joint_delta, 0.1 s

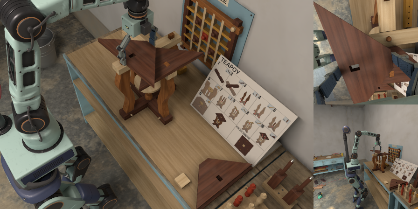R joints 15 9 15 94 -2 78 83, 461 -10 427, -3 1 -100, 99 12 -2, 134. Torso joints 349. Base. Camera -1 -705 1247, 37 46 -81, 79 -61 1

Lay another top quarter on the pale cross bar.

R464485513539500470596491 B500500500
